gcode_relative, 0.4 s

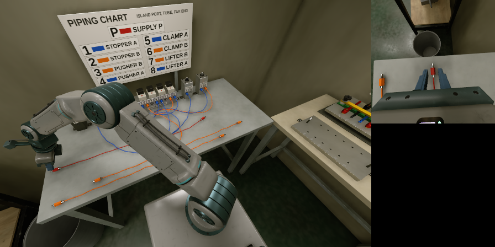R 480 546 51, -1 41 -91, 100 3 0, 25. Base. Head -24 49. Camera -6 119 638, 60 -27 -76, -41 -91 0

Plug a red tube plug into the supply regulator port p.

G91 G1 X-1.3 Y-0.7 Z-28.1 A0.1 B-0.1 C-0.5 S25.2
